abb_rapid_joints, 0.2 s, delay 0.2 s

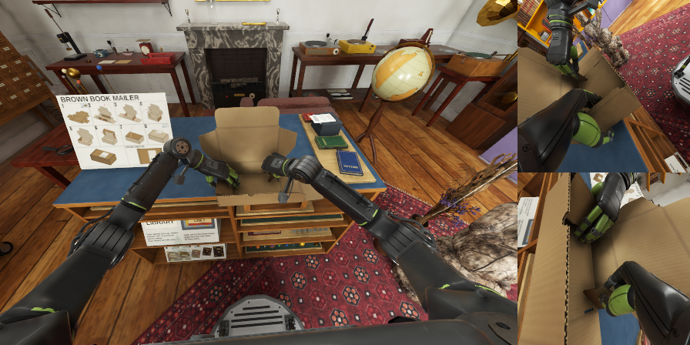R joints 39 31 -47 102 32 -55 -10, 562 -90 885, 46 -10 -88, 55 82 19, 0, tips 12 43 121, 16 53 126, 6 45 63, -10 43 56, -22 42 51. L joints 48 23 -37 75 75 -84 -64, 530 110 860, 8 -1 -100, 2 100 -1, 64, tips 15 -27 124, 21 -104 125, 4 -106 125, -12 -107 122, -28 -91 109. Torso joints 419. Base. Head -4 47. Camera 99 -6 1393, 68 -5 -73, -7 -100 0
T_ROB_R: MoveAbsJ [39.5,30.7,-47.2,102.2,31.7,-55.5,-10.5], vmax, fine, tool0;
T_ROB_R: g_MoveTo 0.0;
T_ROB_R: Set_thumb [11.8,42.7,121.3];
T_ROB_R: Set_index [16.4,52.8,125.7];
T_ROB_R: Set_middle [6.1,44.5,62.5];
T_ROB_R: Set_ring [-10.3,42.8,55.7];
T_ROB_R: Set_little [-21.9,41.9,51.1];
T_ROB_L: MoveAbsJ [47.7,23.1,-37.2,74.9,74.6,-84.0,-63.6], vmax, fine, tool0;
T_ROB_L: g_MoveTo 63.7;
T_ROB_L: Set_thumb [15.3,-26.7,124.4];
T_ROB_L: Set_index [20.9,-104.4,124.7];
T_ROB_L: Set_middle [3.6,-106.4,125.0];
T_ROB_L: Set_ring [-12.3,-106.5,121.9];
T_ROB_L: Set_little [-27.8,-90.9,108.7];
Set_torso [419.0];
Set_base [0.0,0.0,0.0];
Set_head [-3.9,46.9];

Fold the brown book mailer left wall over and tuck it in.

T_ROB_R: MoveAbsJ [39.8,30.5,-47.8,101.4,32.9,-56.3,-11.0], vmax, fine, tool0;
T_ROB_R: Set_thumb [20.7,75.5,102.3];
T_ROB_R: Set_index [25.7,11.9,98.2];
T_ROB_R: Set_middle [6.0,44.5,62.4];
T_ROB_R: Set_ring [-10.5,42.7,55.7];
T_ROB_R: Set_little [-21.2,41.0,51.8];
T_ROB_L: MoveAbsJ [47.9,22.9,-37.3,74.4,74.5,-84.0,-63.7], vmax, fine, tool0;
T_ROB_L: g_MoveTo 61.1;
T_ROB_L: Set_thumb [15.4,-28.0,123.9];
T_ROB_L: Set_index [20.9,-101.4,126.2];
T_ROB_L: Set_middle [3.6,-103.9,126.0];
T_ROB_L: Set_ring [-12.2,-106.4,122.0];
T_ROB_L: Set_little [-27.8,-99.9,104.7];
